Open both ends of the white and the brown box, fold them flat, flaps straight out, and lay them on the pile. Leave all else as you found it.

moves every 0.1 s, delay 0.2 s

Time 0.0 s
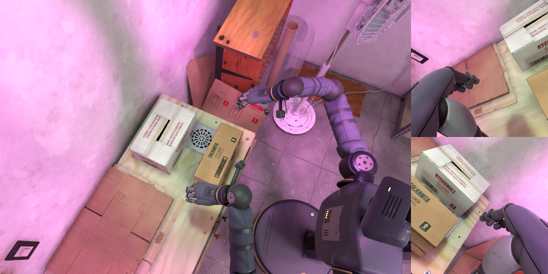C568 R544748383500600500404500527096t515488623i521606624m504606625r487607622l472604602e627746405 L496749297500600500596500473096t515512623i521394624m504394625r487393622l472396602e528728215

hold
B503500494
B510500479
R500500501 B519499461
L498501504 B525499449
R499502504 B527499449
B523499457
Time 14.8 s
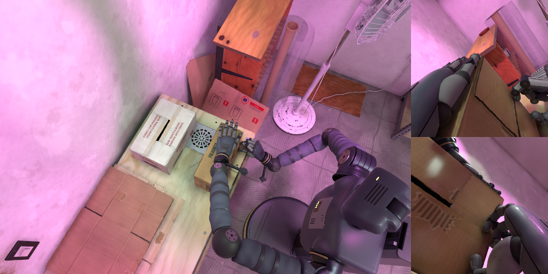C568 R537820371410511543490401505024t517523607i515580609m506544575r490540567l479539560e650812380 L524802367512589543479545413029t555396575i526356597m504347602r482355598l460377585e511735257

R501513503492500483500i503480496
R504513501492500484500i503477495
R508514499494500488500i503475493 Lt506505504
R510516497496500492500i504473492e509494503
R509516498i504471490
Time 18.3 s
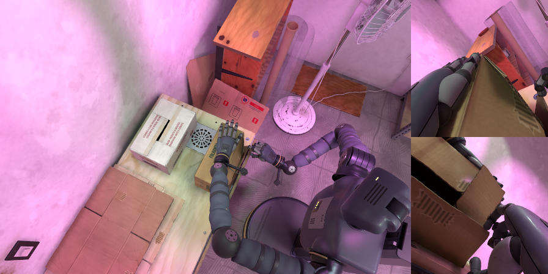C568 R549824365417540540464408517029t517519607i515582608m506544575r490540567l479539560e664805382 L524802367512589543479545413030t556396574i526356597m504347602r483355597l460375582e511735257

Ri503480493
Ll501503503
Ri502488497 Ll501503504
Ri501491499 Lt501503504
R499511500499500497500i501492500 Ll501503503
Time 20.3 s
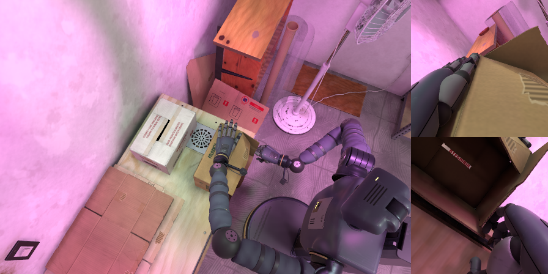C568 R558840365440575528432434533025t517519607i516575607m506544575r490540567l479539560e668798387 L523802367512589543479545413029t555396574i526356597m504347602r482355598l460377583e511734256

R522489486499500499500i500502499
R510490474498500497500i500503499
R494493465498500495500i500503499 Lt500503505
R481495458498500494500 Ll500502503
R474496453497500494500e472549467
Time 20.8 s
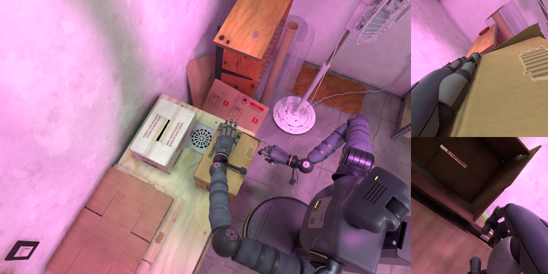C568 R568838361443577527430437534024t517519607i516573608m506544575r490540567l479539560e674792388 L523802367512590543480544413030t556396574i526356597m504347602r482355598l460376584e511734257

R471496452497500494500e464549462 Lt500504506
R474497459497500495500 Ll501501502
R485499477498500497500 Ll501501501
hold
R499501502 Ll501502503
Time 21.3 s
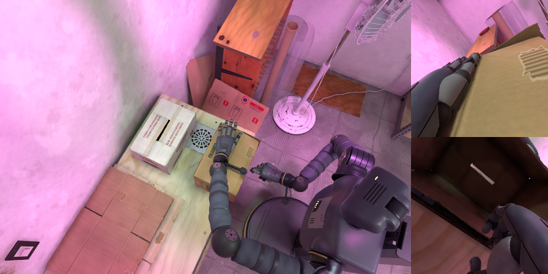C568 R557835336451584524424446537025t517519607i516575607m506544575r490540567l479539560e659816370 L523802367512589543480545413030t556396574i526356597m504347602r482355598l460376584e511734257

Lt500503505l501501502
hold
Lt499503505
Rt505502502i499504502m500500501 Ll501501501
Rt528517503i500520508m499501517r500498506l500500501
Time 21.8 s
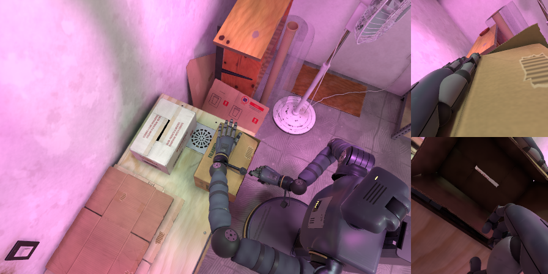C568 R556835334452585523424447537025t517519607i517575607m506544575r490540567l479539560e658818368 L523802367512589543479545413030t556396574i526356597m504347602r482355598l460377585e511734256

Rt546538495i503547503m497533547r498510535l499501519
Rt545555480i506554493m498587541r494553553l492524541
Rt520562468i508541487m499604507r493597529l481567534 Ll500501500
Rt494551470i508521487m501576479r494593495l480580505 Ll500501500
Rt487530480i505510491l488554488 Ll500500499
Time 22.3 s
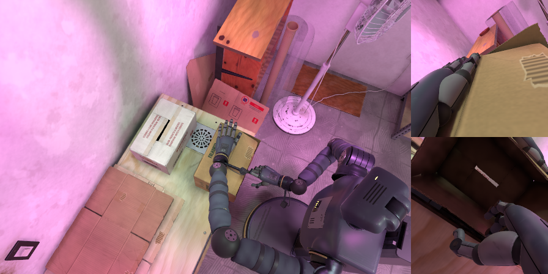C568 R556835334452585523424447537031t563553604i518620613m504576623r488550604l478541581e658818368 L523802367512589543479545413030t555396574i526356597m504347602r482355598l460377585e511734256

Rt488512493i503506494m500509492r500517486l498523485 Lt499503505l500500498
Rt493503500r500505494l501507493 Ll500499497
R487501507 L500523500l499498496
R469500516499500499500i500500499 L500527500t499503505l499498495
R457499522499500498500i500501498 L500528500l499498495
